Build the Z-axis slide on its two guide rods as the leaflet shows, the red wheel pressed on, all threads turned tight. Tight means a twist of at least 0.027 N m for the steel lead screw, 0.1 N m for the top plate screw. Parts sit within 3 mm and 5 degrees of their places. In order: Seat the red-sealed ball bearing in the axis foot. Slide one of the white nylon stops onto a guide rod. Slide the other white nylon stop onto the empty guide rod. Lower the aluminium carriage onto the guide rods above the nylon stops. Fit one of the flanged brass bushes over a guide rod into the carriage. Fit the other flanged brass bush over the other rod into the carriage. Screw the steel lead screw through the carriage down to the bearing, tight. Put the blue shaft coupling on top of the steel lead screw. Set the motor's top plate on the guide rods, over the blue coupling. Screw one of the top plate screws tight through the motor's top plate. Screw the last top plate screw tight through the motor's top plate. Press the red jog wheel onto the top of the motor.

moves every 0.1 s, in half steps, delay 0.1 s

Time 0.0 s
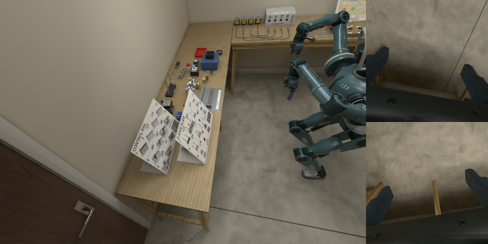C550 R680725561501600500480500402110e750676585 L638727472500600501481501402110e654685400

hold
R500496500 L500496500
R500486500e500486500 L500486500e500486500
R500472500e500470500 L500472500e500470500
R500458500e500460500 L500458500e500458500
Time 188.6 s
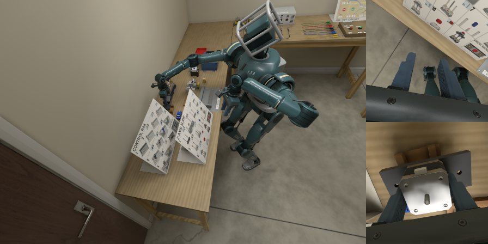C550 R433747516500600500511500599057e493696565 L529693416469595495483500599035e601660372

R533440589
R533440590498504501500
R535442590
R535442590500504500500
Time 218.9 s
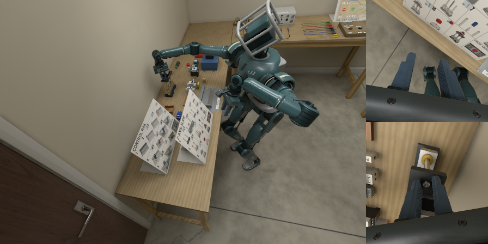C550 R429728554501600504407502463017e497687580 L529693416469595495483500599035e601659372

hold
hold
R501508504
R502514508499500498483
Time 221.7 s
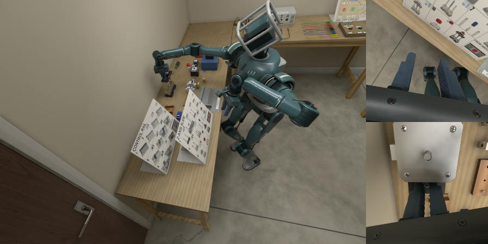C550 R430730556501600504598500482009e498690581 L529693416469595495483500599035e601660372

R499502496501606504500
R499502496502600506510
R499502496501564504508
hold
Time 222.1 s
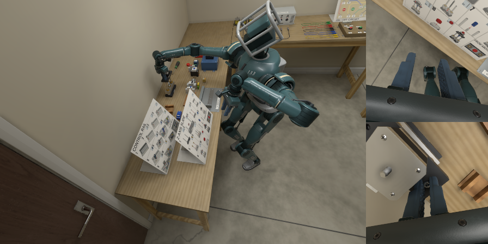C550 R430730555501600504566502425017e497691581 L529693416469595495483500599035e601660372

hold
R500498500
R499490496500486500500
R498484492500466500500
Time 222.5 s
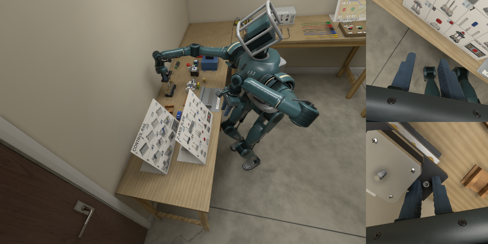C550 R430730555501600504568502427017e497690580 L529693416469595495483500599035e601660372

R498490494499436498500
R499498498499410496500
R500500500499398496500
R500500500499396496500
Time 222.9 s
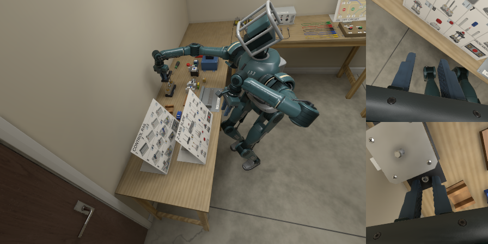C550 R429728554501600504598500478017e497689580 L529693416469595495483500599035e601660372

R500500500498396494500
R500500500498396494500
R500500500497396497500
R500500500497396497500
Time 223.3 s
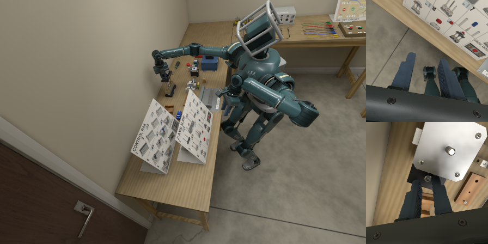C550 R429728554501600504585497553017e497689580 L529693416469595495483500599035e601660372

R500500500499396496500
R499500498499396496500
R500500500499396496500
R500500500499396496500
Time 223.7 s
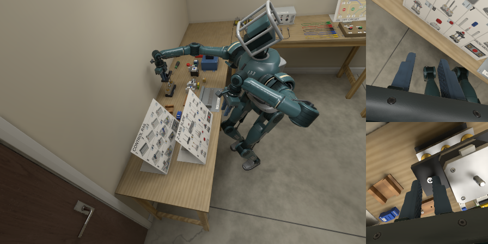C550 R429728554501600504523496597017e497688580 L529693416469595495483500599035e601660372

R500500500499394496500
R500500500499394496500
R500500500499396496500
R500500500499396496500
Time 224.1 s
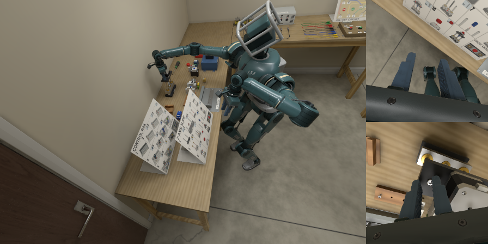C550 R429728554501600504448497585017e497688580 L529693416469595495483500599035e601660372

R500500500497396497500
R500498500499396496500
R500498500499396496500
R500500500499396496500
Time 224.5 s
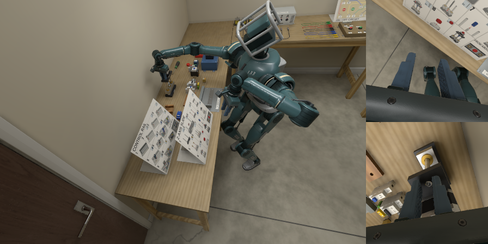C550 R430728554501600504403500524017e497688580 L529693416469595495483500599035e601660372

R500502500499396496500
R500500500499402496500
R500500500499438496500
hold
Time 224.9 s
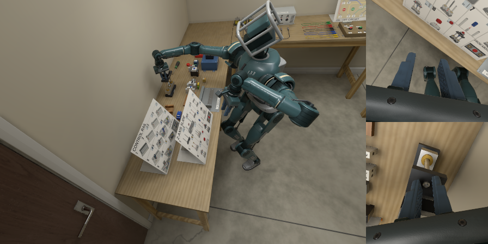C550 R429728554501600504408502460017e497687580 L529693416469595495483500599035e601660372

R500500500
hold
R500500500
R501508504
R500514508500500500483
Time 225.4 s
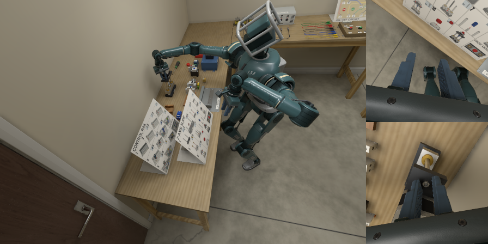C550 R430729555501600504409502460017e498688581 L529693416469595495483500599035e601660372

R500512508
hold
hold
R498502501501508502500
